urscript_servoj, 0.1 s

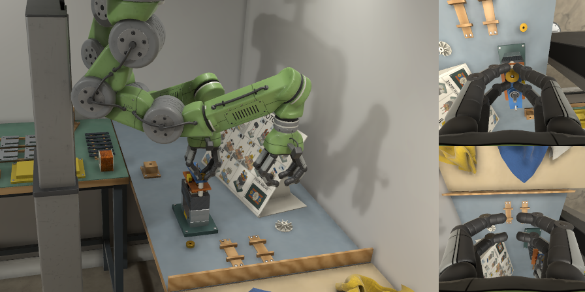R joints 20 -35 95 57 110 159 -90, 415 -319 1074, 0 0 -100, -100 -1 0, 14, tips 18 -15 131, 18 15 131, -18 15 131, -18 -15 130. L joints -54 -23 56 83 109 160 157, 284 -84 992, 0 0 -100, -99 11 0, 3, tips 19 9 146, 18 -10 146, -18 -9 147, -18 11 146. Torso joints 827. Base. Camera -103 -1388 1703, 29 86 -42, 96 -29 7
servoj([0.3494, -0.6140, 1.6563, 0.9932, 1.9284, 2.7739, -1.5749]) # right
rq_move(226) # right
set_thumb([0.018, -0.015, 0.131]) # right
set_index([0.018, 0.015, 0.131]) # right
set_middle([-0.018, 0.015, 0.131]) # right
set_ring([-0.018, -0.015, 0.130]) # right
servoj([-0.9441, -0.3941, 0.9814, 1.4534, 1.9102, 2.7924, 2.7435]) # left
rq_move(248) # left
set_thumb([0.019, 0.009, 0.146]) # left
set_index([0.018, -0.010, 0.146]) # left
set_middle([-0.018, -0.009, 0.147]) # left
set_ring([-0.018, 0.011, 0.146]) # left
set_torso([0.827])
set_base([0.000, 0.000, 0.0000])

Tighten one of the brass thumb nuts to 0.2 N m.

servoj([0.3494, -0.6149, 1.6565, 0.9938, 1.9284, 2.7740, -1.5749]) # right
servoj([-0.9484, -0.3665, 0.9284, 1.4910, 1.8601, 2.8416, 2.9122]) # left
rq_move(255) # left
set_thumb([0.019, 0.005, 0.146]) # left
set_index([0.018, -0.006, 0.146]) # left
set_middle([-0.018, -0.005, 0.147]) # left
set_ring([-0.018, 0.007, 0.146]) # left
